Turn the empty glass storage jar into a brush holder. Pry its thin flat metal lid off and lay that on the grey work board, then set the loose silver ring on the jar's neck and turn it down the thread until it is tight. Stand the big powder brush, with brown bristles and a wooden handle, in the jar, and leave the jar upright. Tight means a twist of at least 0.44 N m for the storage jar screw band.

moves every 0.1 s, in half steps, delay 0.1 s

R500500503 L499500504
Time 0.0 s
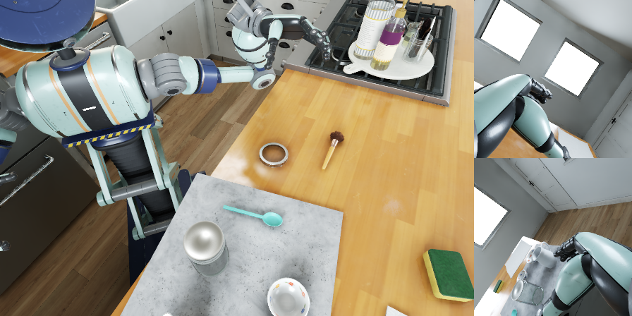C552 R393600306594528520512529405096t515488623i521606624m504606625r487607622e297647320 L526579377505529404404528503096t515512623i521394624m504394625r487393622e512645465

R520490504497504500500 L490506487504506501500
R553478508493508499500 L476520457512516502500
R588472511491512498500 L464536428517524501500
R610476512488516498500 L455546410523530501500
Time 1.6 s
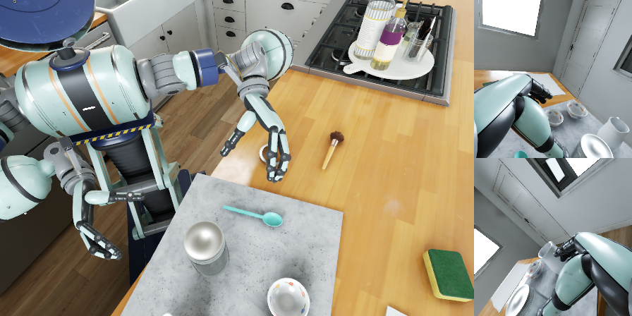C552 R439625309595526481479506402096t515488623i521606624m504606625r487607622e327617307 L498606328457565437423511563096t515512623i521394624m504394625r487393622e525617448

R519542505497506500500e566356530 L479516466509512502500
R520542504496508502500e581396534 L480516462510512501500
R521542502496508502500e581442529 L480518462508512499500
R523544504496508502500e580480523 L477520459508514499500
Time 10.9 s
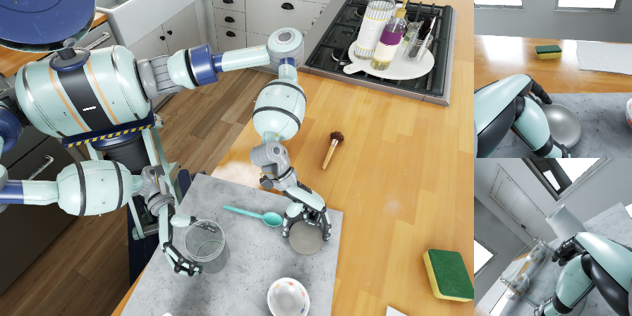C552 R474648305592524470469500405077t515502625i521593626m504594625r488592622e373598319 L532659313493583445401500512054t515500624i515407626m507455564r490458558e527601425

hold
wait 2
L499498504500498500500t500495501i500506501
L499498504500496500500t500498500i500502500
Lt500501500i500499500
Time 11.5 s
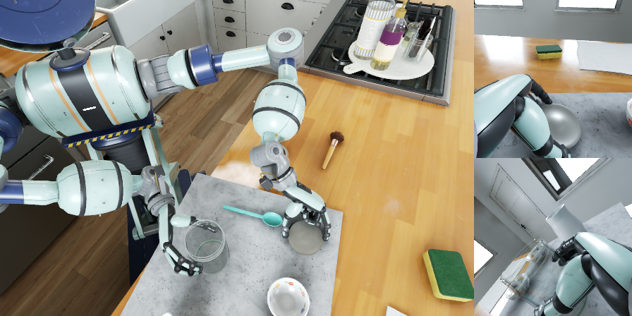C552 R474648305592524470469500405077t515502625i521593626m504594625r488592622e373598319 L532659313494583445401500511054t515500624i515407626m507455564r490458558e527601425

L500498503500502500500
Lt500501500i500499500
L500494506t500501500i500499500
L499476507t500503500i500497500
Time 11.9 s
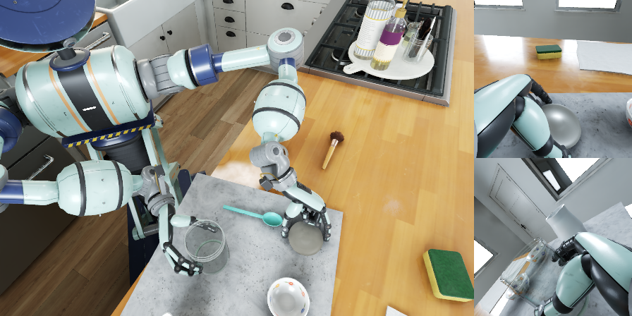C552 R474648305592524470469500405077t515502625i521593626m504594625r488592622e373598319 L532659313494583445401500511056t515502624i515405625m507455564r490458558e527601425

L495454512502500501500t500506500i500494500m500501503r500501502
L490446533507490504500t500509499i500491498m500501505r500501505
L484450562516478506500t500508499i500493498m500500506r500502506
L478462591525466508500m500500506r500501505
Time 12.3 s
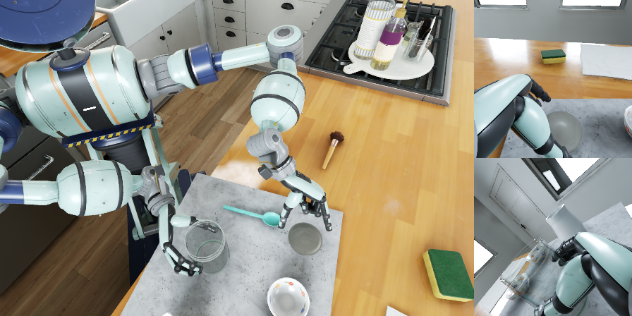C552 R474648305592524470469500405077t515502625i521593626m504594625r488592622e373598319 L531650318495585448400498506067t515509624i515398625m507456568r490459561e527600428

L474472612531458510500m500500505r500501503
L471476622532454511500r500500502
L472478623532454511500
L474478622535454511500
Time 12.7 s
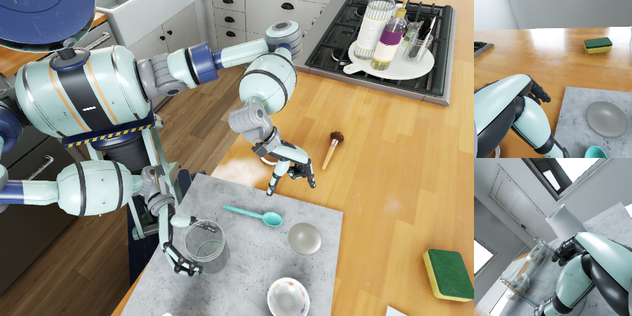C552 R474648305592524470469500405077t515502625i521593626m504594625r488592622e373598319 L526645342502594466404493474070t515512623i515399625m507456574r490460565e527599432

L473478619535456511500e494468495
L476482600529462509500e490452497
L481486581523470507500e482428500
L487486575520472507500e473410504
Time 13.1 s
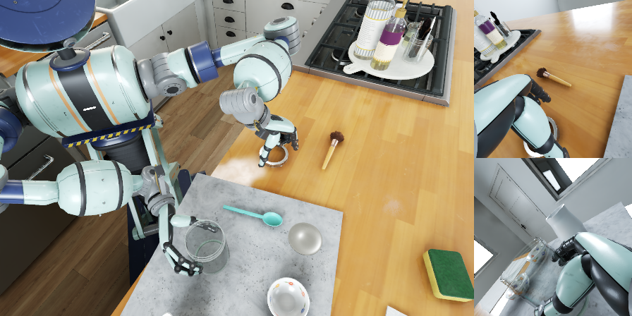C552 R474648305592524470469500405077t515502625i521593626m504594625r488592622e373598319 L521641364503599487416495446070t515512623i515399625m507456574r490460566e526598436

L489484575520472507500e472414505
L490486568519476505500e473424501
L495492546513484503500e481444492
L499496523e489464483
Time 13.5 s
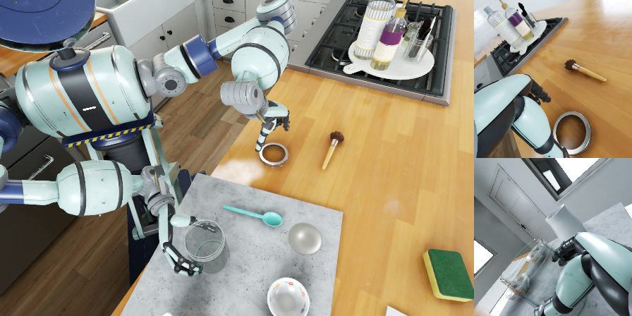C552 R474648305592524470469500405077t515502625i521593626m504594625r488592622e373598319 L518639378500600499427500432070t515512623i515399625m507456574r490460566e522586442

L501498508
Rt501532497i498482500r500495500
hold
hold
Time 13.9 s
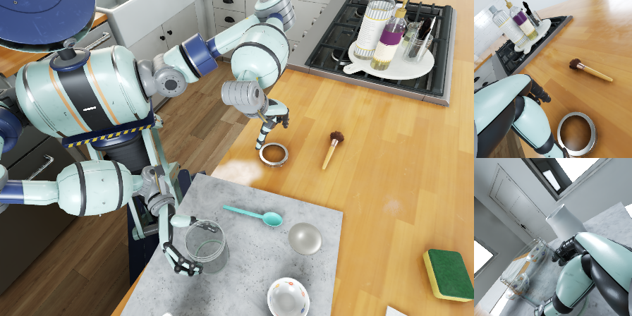C552 R474648305592524470469500405077t515501625i521593626m504594625r488592622e373598319 L518639379500600501428500431070t515512623i515399625m507456574r490460566e520583442

hold
hold
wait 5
L504526508e494474476
L505556509e489460470
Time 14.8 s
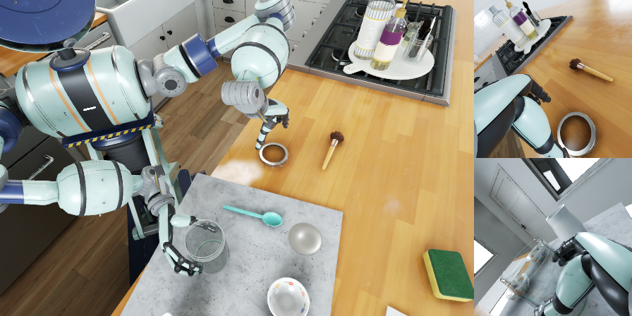C552 R474648305592524470469500405078t515501625i520593626m504594625r487592622e373598319 L518639379500600501428500431070t515512623i515399625m507456574r490460566e520583442

L508574509498500499500e484448460
L508576509e484448447
L505558509498500499500e490464447
L502536507t500494501i500501500e497482453
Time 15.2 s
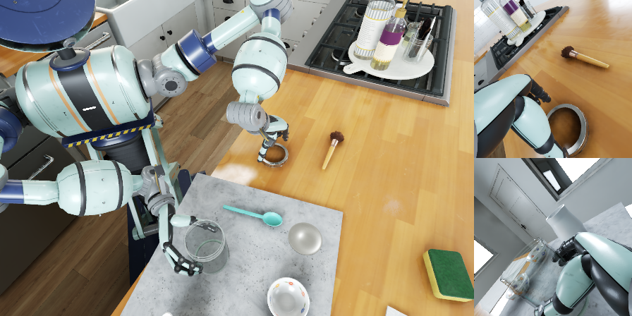C552 R474648305592524470469500405078t515501625i520593626m504594625r487592622e373598319 L520653379500600501428500431070t515512623i515399625m507456574r490460566e517575439

L500520506t500490501i500504500e502498463
L500514506t500488501i500507500
Lt500495500i500505499
Lt500491502i500504501m500500499
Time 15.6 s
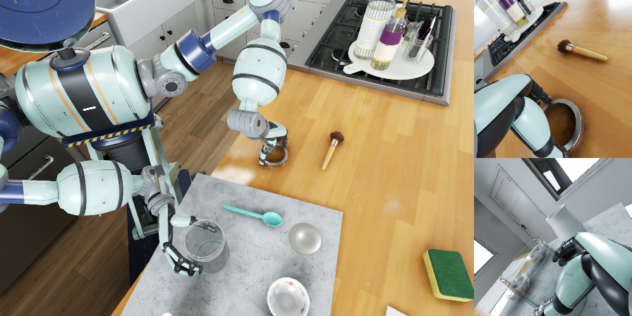C552 R474648305592524470469500405078t515501625i520593626m504594625r487592622e373598319 L520660380500600500428500431060t515505624i515403626m507456574r490460566e517573436

Lt500484503i500513503m500500497r500500497
Lt501476502i501522503
L500500506m500500497r500500497
Li501523502m500500497r500500497
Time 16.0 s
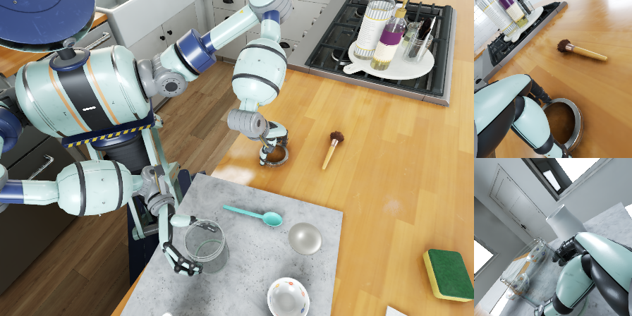C552 R474648305592524470469500405077t515501625i520593626m504594625r487592622e373598319 L520660380500600500427500431058t515503625i515403626m507456571r490460563e517573436

L500498506t501477501m500500497
L500480513m500500497r500500497
L497458519499500502500m500500497r500500497
L487432503499510502500
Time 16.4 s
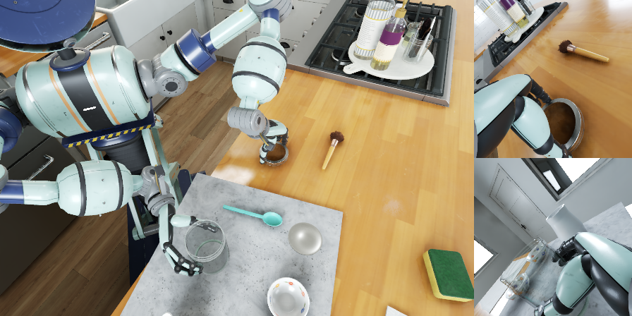C552 R474648305592524470469500405078t515501625i520593626m504594625r487592622e373598319 L520657381500600500428500431058t515503625i515404627m507456568r490460560e516573437

L477414478500522500500m500500497r500499498
L469404456500528500500
R499498502t500532497i500482500r501495500 L465404442500532500500
L463408435500534500500m500499498r500499499
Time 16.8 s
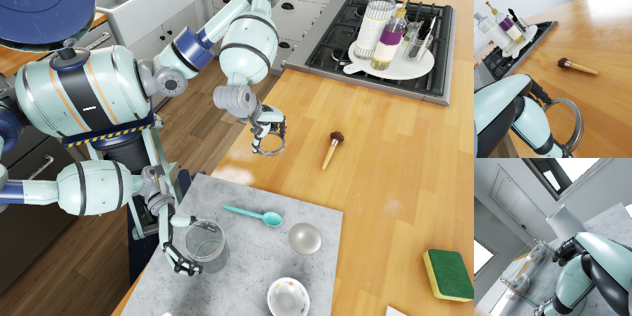C552 R474648305592524470469500405078t515501625i520593626m504594625r487592622e373598319 L514639374499600500417499444058t515503625i515404627m507456564r490459557e511566440

L459412431498536499500
L455420423497536500500
L451434415499536502500r499499499
L446450405500538500500e479478404
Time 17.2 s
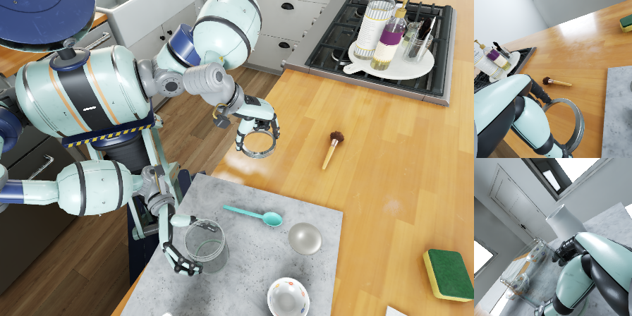C552 R474648305592524470469500405078t515501624i521593626m504594625r488592622e373598319 L505621357500600500405500468058t515503625i515404627m507455563r490458557e504556432

L443464403498538499500e490494397
L443480400497538500500e492506391
L444490398497536500500e493516387
L443498397497536500500e491526383
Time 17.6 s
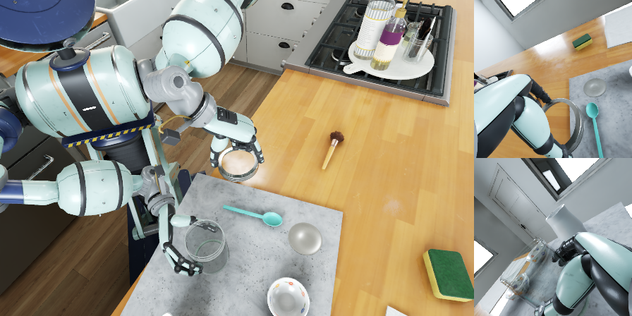C552 R474648305592524470469500405078t515501624i521592626m504594625r488592622e373598319 L492615335500600501400500496058t515503625i515404627m507455563r489457556e500552415

L444502398497534500500e490534384
L447504401497532500500e485536388
L453506410497528500500e489550394
L461504428498524499500e502568405
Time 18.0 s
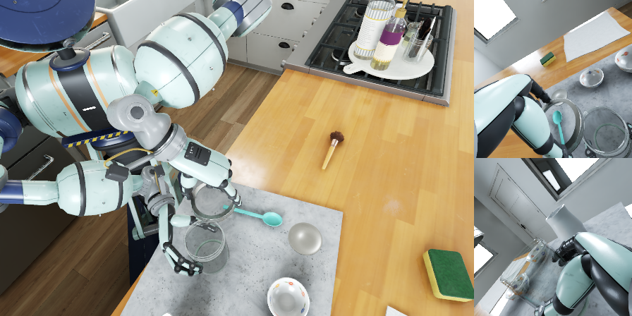C552 R474648305592524470469500405078t515501624i521592626m504594625r488592622e373598319 L480616313500600501402500521058t515503625i515404627m507455563r489457556e498557395

L471504447498518499500e508578416
L486502473e505554444
L497502495499502502500e499526470
hold
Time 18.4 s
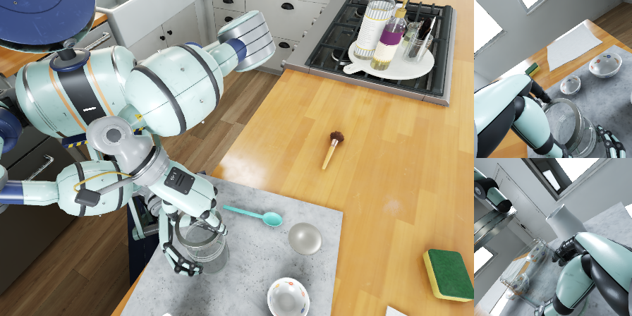C552 R474648305592525470469500405078t515501624i521592626m504594625r488592621e373598319 L475617303500600501405500531058t515503625i515404627m507455563r489457556e500569381

hold
Rt502533498m500491500
hold
L499500502498502499500
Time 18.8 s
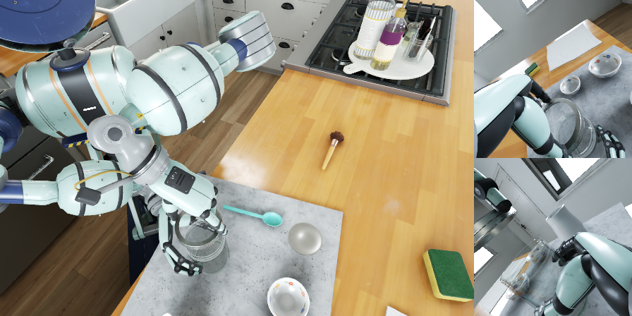C552 R474648305592524470469500405078t515501624i521592626m504594625r488592621e373598319 L475617303500600500405500531058t515503625i515404627m507455563r489457556e500569381

L497504503501506496500
L496508502502508494500
L496510502502510494500
L496512502501510496500
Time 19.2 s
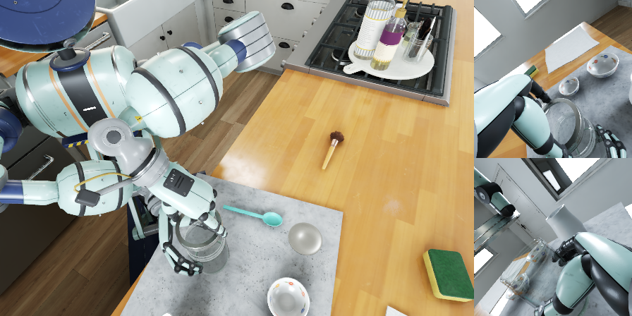C552 R474648305592524470469500405078t515501624i521592626m504594625r488592621e373598319 L474618303503600501407502536058t515503625i515404627m507455563r489457556e500569381

L495510503501510496500
L495510503502510494500e495516478
L496508502502510494500e497518476
L496510502501510496500
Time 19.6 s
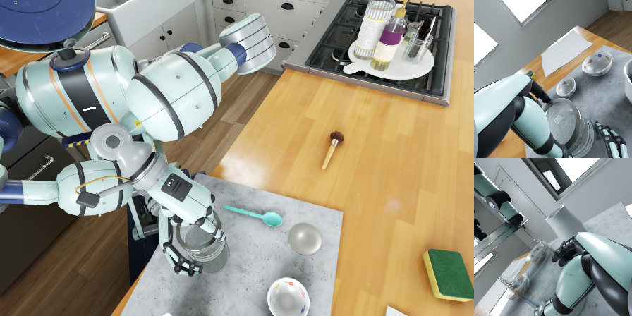C552 R474648305592524470469500405078t515501625i521592626m504594625r488592621e373598319 L474621303507600503410505543058t515503625i515404627m507455563r489457556e500570381

L496510502501510496500
L496510502502508494500
L496510502502508494500
L493510502502510494500
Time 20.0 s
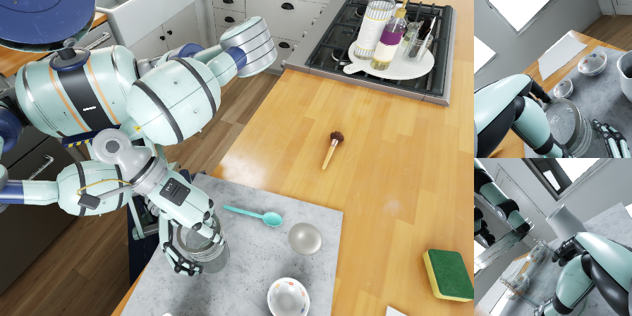C552 R474648305592524470469500405078t515501625i521592626m504594625r488592621e373598319 L473623303511599503413508549058t515503625i515404627m507455563r489457556e501571380

L496510502501510496500
L496510502501506496500
L497510503501504498500
L497508503501504498500e497520479
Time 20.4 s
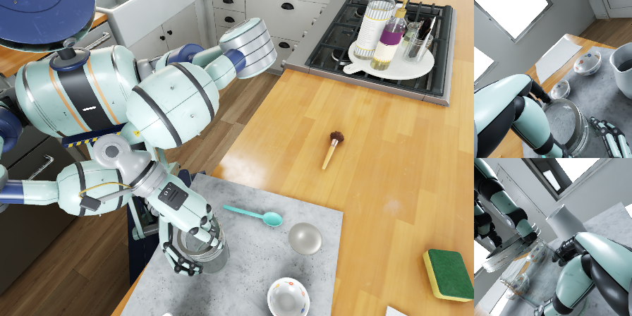C552 R474648305592524470469500405078t515501625i521592626m504594625r488592621e373598319 L473626302515599504417510554058t515503625i515404627m507455563r489457556e501572379

L502506504e499518483
L503506505
L505502504
L506500505499500502500e495500493
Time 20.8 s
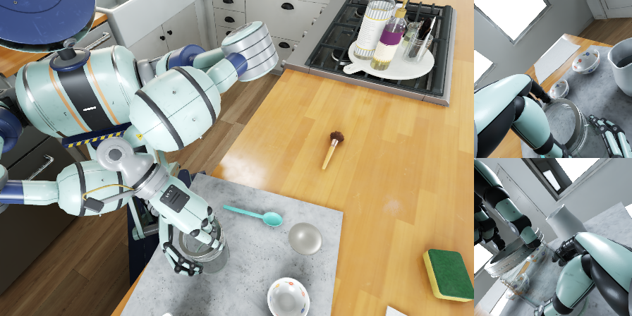C552 R474648305592524470469500405078t515501625i521592626m504594625r488592621e373598319 L473627303515599504417510555058t515503625i515404627m507455563r489457556e501573379

L506502505498500509500e499496502
L505504507494500516500e508506506
L505506507493500520500
L505506504495500519500
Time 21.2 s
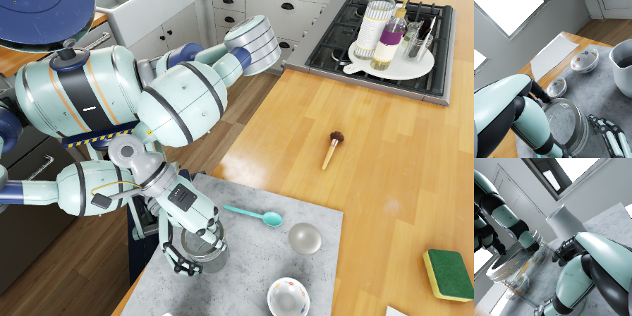C552 R474648305592524470469500405078t515501625i521592626m504594625r488592621e373598319 L474629303507600502417505555058t515503625i515404627m507455563r489457556e503572382

L500508503495500512500
L497510503499500504500
Rt502532497r499495500 L496510502
L496508502
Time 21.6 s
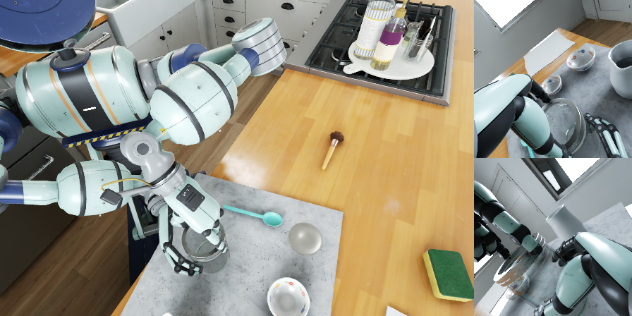C552 R474648305592524470469500405078t515501625i521592626m504594625r488592621e373598319 L475630303500600499417500555058t515503625i515404627m507455563r489457556e506575385

hold
L499504504
hold
hold
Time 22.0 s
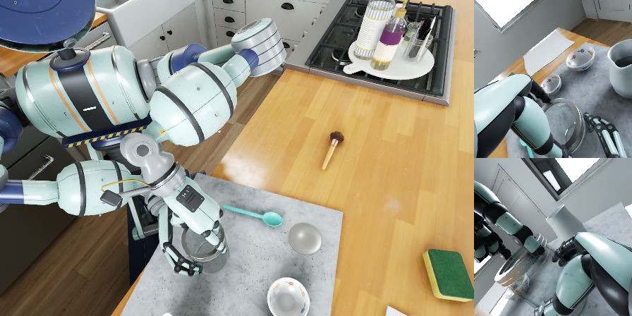C552 R474648305592524470469500405078t515501624i521592626m504594625r487591621e373598319 L474631303500600500417500555059t515503625i515404627m507455563r489457556e506575385

L497504503500522500500t502473501i501527502
L499504502500548500500t502469500i502531501
L500504503498572499500t501467499i502533500
L499506504498588499500e535524542
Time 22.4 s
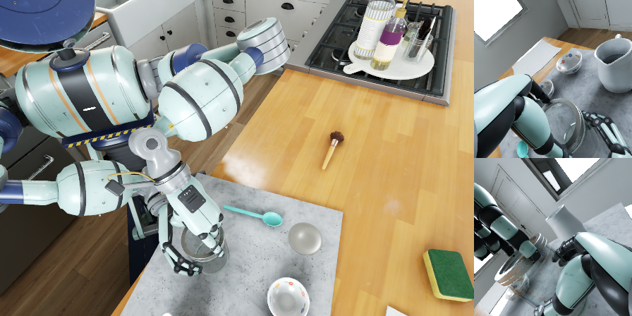C552 R474648305592524469468500405077t516501624i521593626m504594625r487591621e373598319 L474631303500600500432500573058t516503625i514405627m507455563r489457556e509576388

L497506503500592500500i502532500e526512543
L497504503500590500500e517508533
R499498502501500498500 L497504503497584500500
L497504503497578500500
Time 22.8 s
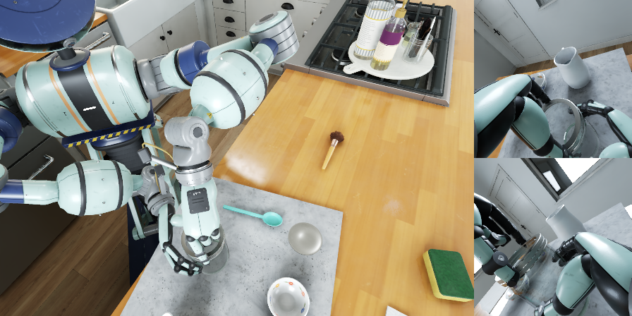C552 R474648305592524469468500405077t515501624i521593626m504594625r487592621e373598319 L474631303500600501490499599058t516503624i514405626m507455563r489457556e516578400

R500498503t501532498i500482501r501494500 L500504503499574502500
L500504503499574502500
L497504503497574500500t499466500
L497504503497576500500
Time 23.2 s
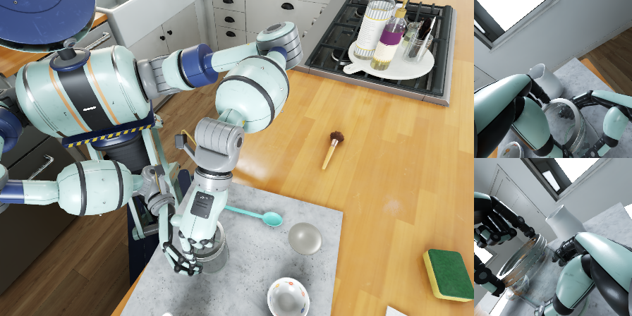C552 R474648305592524469468500405078t515501624i521592626m504594625r487591621e373598319 L474631303500600501543499590058t516503624i514405626m507455563r489457556e519585402

L497504503499580502500e492540438
L499504504499586502500
L499504504499592502500e470518417
L496502505499590502500e459498416
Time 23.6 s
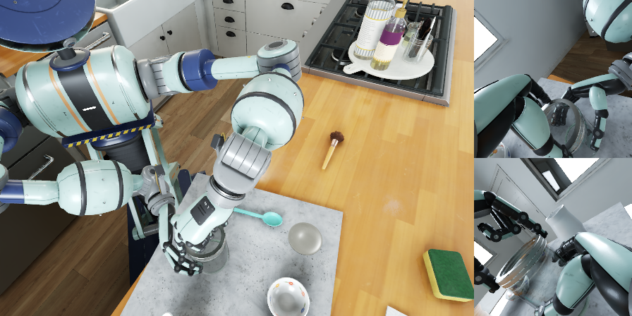C552 R474648305592524469468500405078t515501624i521592626m504594625r487591621e373598319 L474631303500600501586500550058t515503624i514405627m507455563r489457556e519591395

L496502505499576502500e455494420
L496502505499554502500t499479501i502519502
Lt500496501i500503501
L499502504499502502500t500501500i500499500
